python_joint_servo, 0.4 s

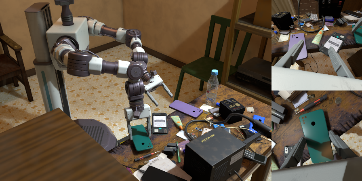R joints 124 60 -137 87 -76 -3 3, 495 -568 30, 11 -32 -94, -95 -32 0, 76. L joints 82 -9 -98 74 -16 -32 -98, 605 -326 66, 58 -71 -40, -81 -52 -26, 80. Torso joints 537. Camera 563 -1512 874, -7 84 -53, 100 7 -3
right.servo_j([2.163, 1.055, -2.386, 1.514, -1.319, -0.057, 0.052])
right.gripper.move(0.076)
left.servo_j([1.433, -0.164, -1.705, 1.284, -0.279, -0.558, -1.716])
left.gripper.move(0.080)
torso.move(0.537)

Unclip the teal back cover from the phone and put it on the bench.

right.servo_j([2.126, 1.069, -2.386, 1.521, -1.283, -0.083, 0.050])
right.gripper.move(0.065)
left.servo_j([1.432, -0.173, -1.700, 1.284, -0.289, -0.595, -1.704])
